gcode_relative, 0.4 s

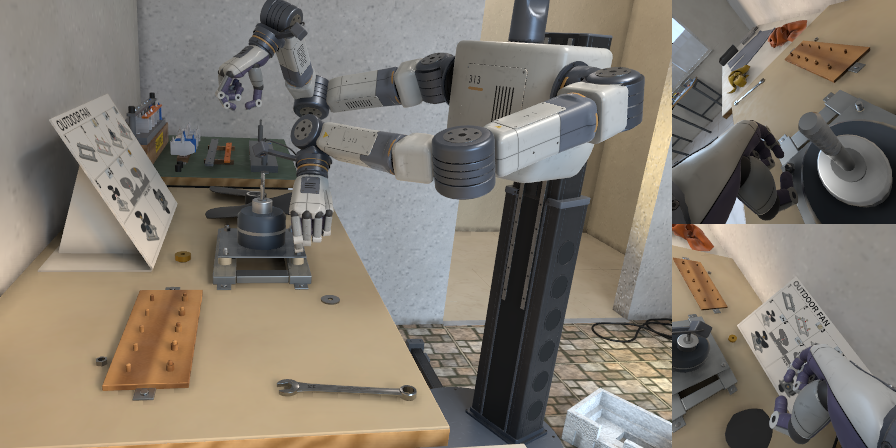R 546 -314 258, 0 0 -100, 100 5 0, 10, tips 17 29 107, 17 65 108, 6 44 74, -10 40 66, -21 39 60. L 553 -32 41, 1 2 -100, -55 -84 -2, 10, tips 17 -29 106, 17 -65 108, 6 -44 74, -10 -40 66, -21 -39 59. Base. Camera 1068 815 414, -55 -78 -31, -83 56 6

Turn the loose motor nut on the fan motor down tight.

T1 G91 G1 X0.0 Y0.0 Z0.0 A0.0 B0.0 C0.0 S10.5
T2 G91 G1 X0.3 Y-0.4 Z1.3 A0.0 B-0.4 C15.2 S10.4
